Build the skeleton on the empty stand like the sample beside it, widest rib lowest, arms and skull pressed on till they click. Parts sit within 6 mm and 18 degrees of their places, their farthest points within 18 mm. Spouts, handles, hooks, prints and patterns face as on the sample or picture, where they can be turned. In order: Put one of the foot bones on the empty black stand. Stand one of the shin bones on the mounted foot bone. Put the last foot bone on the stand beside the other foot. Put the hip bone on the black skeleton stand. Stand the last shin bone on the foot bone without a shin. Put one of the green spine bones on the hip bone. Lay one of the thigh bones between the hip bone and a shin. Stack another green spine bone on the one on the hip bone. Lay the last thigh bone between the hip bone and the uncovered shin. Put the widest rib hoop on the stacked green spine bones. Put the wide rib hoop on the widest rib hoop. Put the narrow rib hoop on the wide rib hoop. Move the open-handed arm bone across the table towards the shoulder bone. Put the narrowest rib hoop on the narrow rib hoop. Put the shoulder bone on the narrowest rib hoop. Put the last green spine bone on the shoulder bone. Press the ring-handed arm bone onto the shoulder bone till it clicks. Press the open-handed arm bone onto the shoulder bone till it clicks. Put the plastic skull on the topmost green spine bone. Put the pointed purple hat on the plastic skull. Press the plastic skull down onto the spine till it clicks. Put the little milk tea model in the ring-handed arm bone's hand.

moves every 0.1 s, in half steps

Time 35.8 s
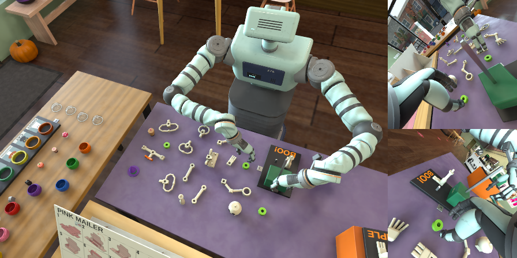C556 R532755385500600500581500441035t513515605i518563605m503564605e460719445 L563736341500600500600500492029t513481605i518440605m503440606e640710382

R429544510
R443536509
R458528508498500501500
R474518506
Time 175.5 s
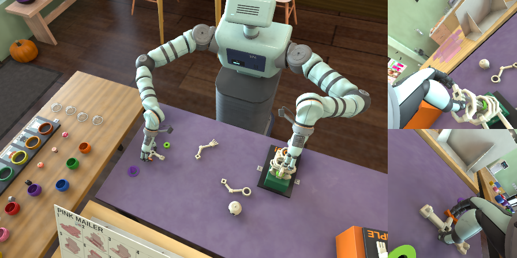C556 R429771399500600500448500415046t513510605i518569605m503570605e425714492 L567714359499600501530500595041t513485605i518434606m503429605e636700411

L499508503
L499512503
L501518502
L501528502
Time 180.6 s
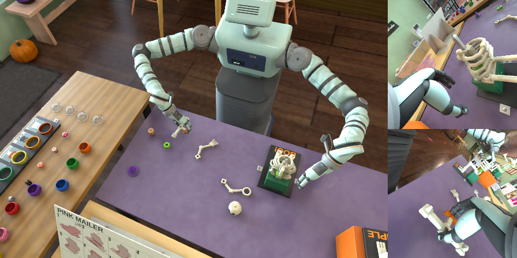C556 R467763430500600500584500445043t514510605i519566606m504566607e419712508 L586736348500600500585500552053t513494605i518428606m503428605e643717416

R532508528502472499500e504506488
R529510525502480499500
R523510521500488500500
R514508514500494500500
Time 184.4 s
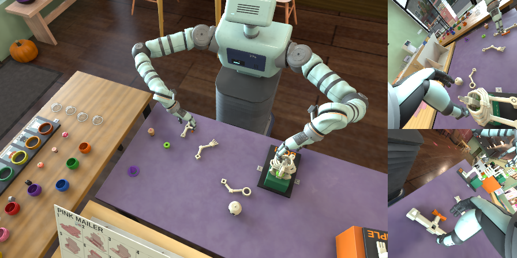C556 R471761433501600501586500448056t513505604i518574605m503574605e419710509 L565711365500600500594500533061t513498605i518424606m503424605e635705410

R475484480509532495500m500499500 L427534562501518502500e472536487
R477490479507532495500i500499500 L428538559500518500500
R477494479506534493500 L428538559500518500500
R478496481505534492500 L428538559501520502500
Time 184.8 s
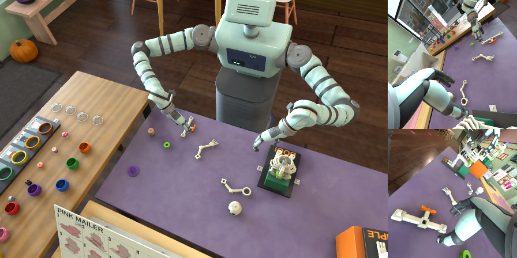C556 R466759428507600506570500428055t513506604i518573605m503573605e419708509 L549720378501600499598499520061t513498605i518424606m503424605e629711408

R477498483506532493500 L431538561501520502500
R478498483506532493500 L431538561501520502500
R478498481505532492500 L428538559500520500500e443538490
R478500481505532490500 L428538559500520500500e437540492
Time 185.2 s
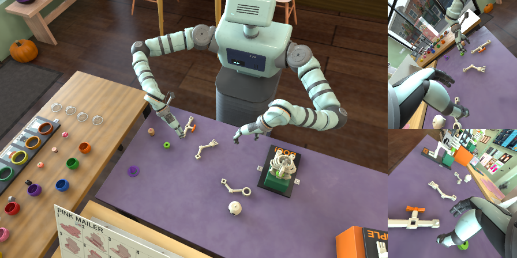C556 R461759424515599509550500413055t513506604i518573605m503573605e419707509 L533729391501600499600499505061t513498605i518424606m503424605e619718405

R477502483503532490500 L430538559501518502500
R477502483503532490500 L430538559501518502500
R478500481503532490500 L431536561500518500500
R477502479503534490500 L431536561500518500500
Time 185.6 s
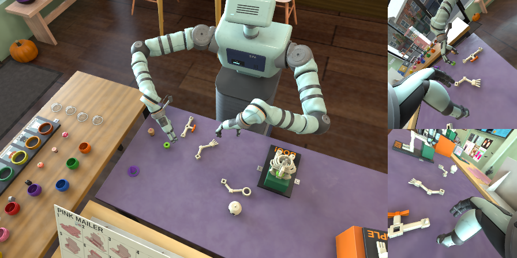C556 R455760419525597507527500404055t513506604i518573605m503573605e419707509 L517738404501600500600499490061t513498605i518424606m503424605e605725405

R474504478501532491500 L430538559501518502500e430536512
R472504478499528492500 L430538559501518502500e427538517
R475506480500526494500 L430538559501516502500e429534521
R480508482500520496500 L430538559501516502500e429530523
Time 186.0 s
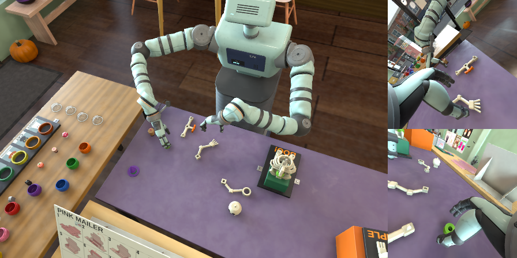C556 R449762414532595501505500400055t513506604i518573605m503573605e419708508 L500747417501600500597499477061t513498605i518424606m503424605e589731408

R484506485500512496500e503504486 L432538558498514501500e431528526
R491504493499506498500 L434538557498512501500
R499502498 L434538557501512502500
L441536553501510502500
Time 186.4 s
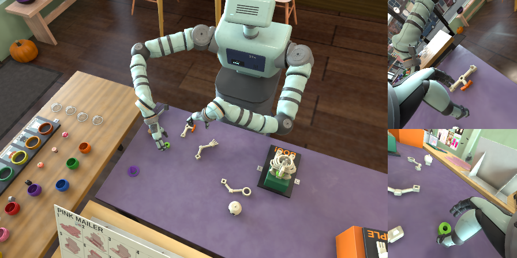C556 R447764411534594499499500400055t513506604i518573605m503573605e420708507 L485757429501600500594499467061t513498605i518424606m503424605e574736414

L448532543499508503500
R503496501 L463528531
L476520522501502502500
L488512513
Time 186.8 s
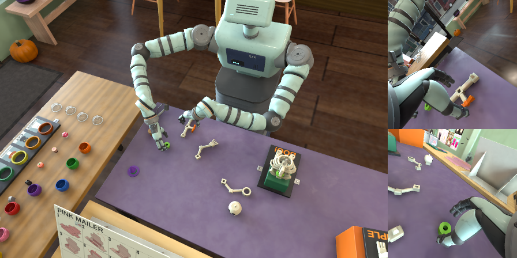C556 R447764412534594499499500400055t513506604i518573605m503573605e420709507 L475763437500600500593500463061t513498605i518424606m503424605e566739420

L498504505
hold
hold
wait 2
R504496500
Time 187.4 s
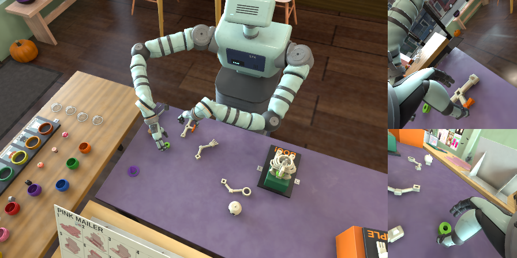C556 R447764412534594499499500400055t513506604i518573605m503573605e420709507 L475764438500600500593500463061t513498605i518424606m503424605e565740420

L504496499
hold
L504498500
hold
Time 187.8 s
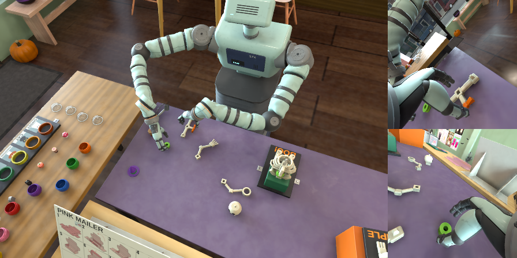C556 R447764411534594499499500400055t513506604i518573605m503573605e420709507 L475764437500600500593500463061t513498605i518424606m503424605e566740420

hold
L499510498t500496500i500503500m500505500
L497522497
L497524499m500505500
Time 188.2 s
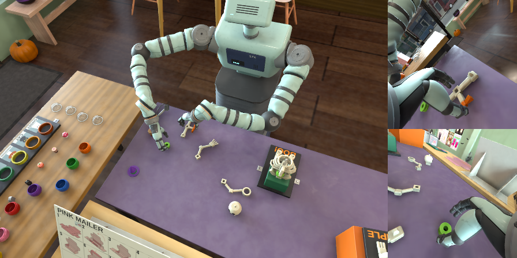C556 R447764411534594499499500400055t513506604i518573605m503573605e420709507 L474768437500600500593500463054t513495605i518426606m503428605e566741421

L501518502498500501500t500496500i500503500m500502500
L503508501
L503504501t500501500i500499500
Lt500495500i500502500m500502500
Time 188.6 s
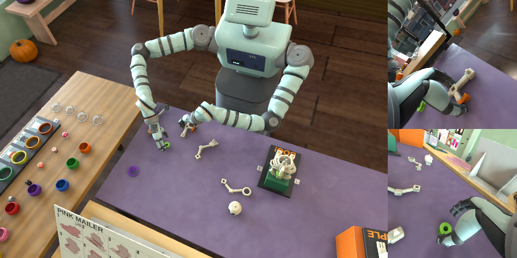C556 R447764411534594499499500400055t513506604i518573605m503573605e420709507 L474770437500600500593500463051t513492605i518428606m503430605e566743422

Lt500488499i499507499m500505499
Lt500499500i500502500m500499500
Lt500497500m500502500
Lt500495500i500506500m500506500
Lt501491499i500510499
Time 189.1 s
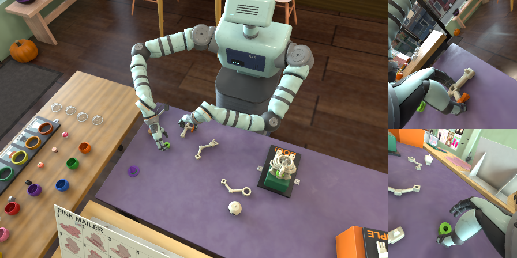C556 R447764411534594499499500400055t513506604i518573605m503573605e420709507 L474771437500600500593500463046t513490605i518432606m503432605e566743422

Li500510499m500507500
Li500510499m500507500
Li500510499
Lt500489500
Li500508499
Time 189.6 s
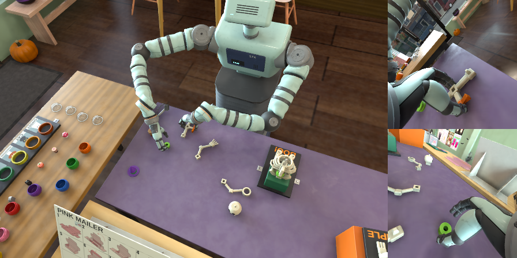C556 R447764411534594499499500400055t513506604i518573605m503573605e420709507 L474771437500600500593500463045t513492605i518435606m503434606e566743422

hold
hold
hold
Rt500505500i500495500m500495500 L504482500
Rt500506500i500496500m500498500 L506464498500498500500
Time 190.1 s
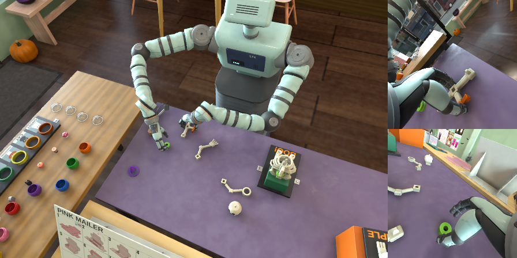C556 R447764411534594499499500400053t513506604i518572605m503572605e420709506 L474769437500600500593500463045t513492605i518435606m503435606e566742422

R503494501t500502500i500498500m500498500 L509446495500494500500
Rt500503500i500498500m500498500 L517430489500488500500
Rt500510499i499493499m500495499 L531420480500482500500e515464473
Rt500503500i500498500m500499500 L542416471500478500500e527462468
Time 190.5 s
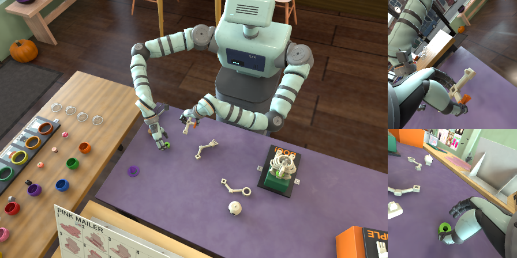C556 R447763411534594499499500400046t513511604i518569605m503569605e420708507 L477758434500600499595500469045t513492605i518435606m503435606e568735416

Rt500498500i500501500m500499500 L552420463500474500500
Rm500501500 L560430456502472499500
L564438450500470500500
L570444448499466498500
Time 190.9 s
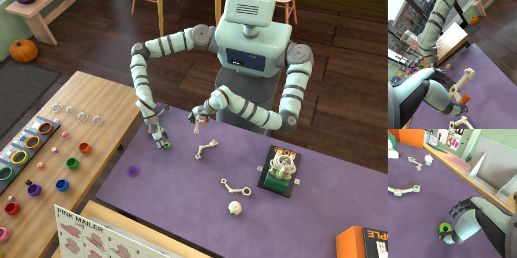C556 R447764411534594499499500400044t513511604i518568605m503568605e420708507 L490741424500600499600500492045t513492605i518435606m503435606e579726408

L574450446499464498500
L573456444500464500500e566472481
L571460445500464500500e565476486
L572462447502464499500
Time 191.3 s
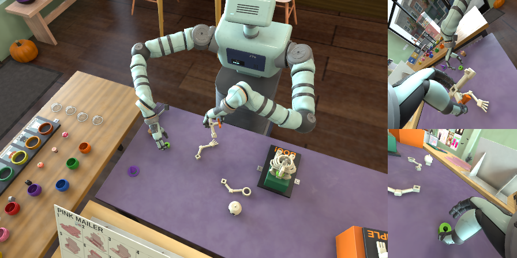C556 R447763411534594499499500400045t513511604i518568605m503568605e420708507 L505731412500600499598500520045t513492605i518435606m503435606e594719404

L572464447501464497500
L570464448499464498500
L569464450500464500500
L568464448500464500500e555472503
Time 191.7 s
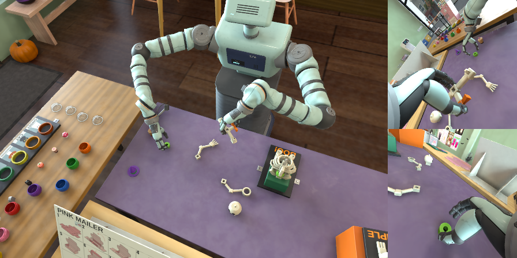C556 R447763411534594499499500400045t513511604i518568605m503568605e420708507 L519725401500600500590500543045t513492605i518435606m503435606e609710402

L570462448499464498500e552472506
L572462447499464498500
L573462444499466498500
L575462444500466500500
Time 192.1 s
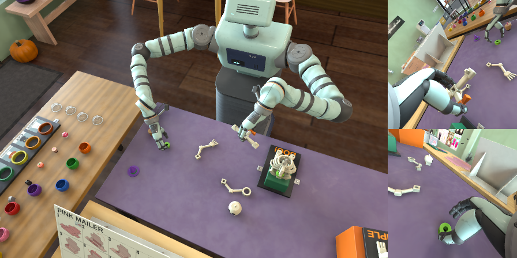C556 R447763411534594499499500400045t513511604i518568605m503568605e420708507 L536716388501600500573499568045t513492605i518435606m503435606e621703405

L575462444498466501500
L575464444497468499500
L577466443499470498500
L577472443500474500500e529490515
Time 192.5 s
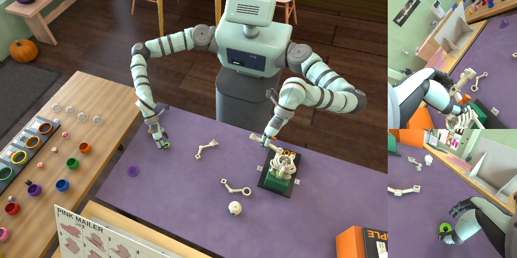C556 R447763411534594499499500400045t513511604i518568605m503568605e420708507 L553709374501600500554499584045t513492605i518435606m503435606e632696409

L572486447500478500500e526506512
L562500455499482498500e523508510
L544514468497488499500
L524520484497492499500
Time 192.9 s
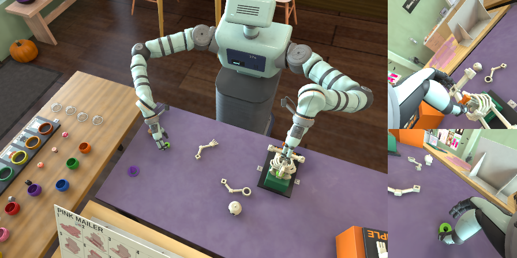C556 R447764411534594499499500400045t513511604i518568605m503568605e420709507 L566708365501600500543499590045t513492605i518435606m503435606e638697412

L511516496
L504506500
hold
R501498502
hold
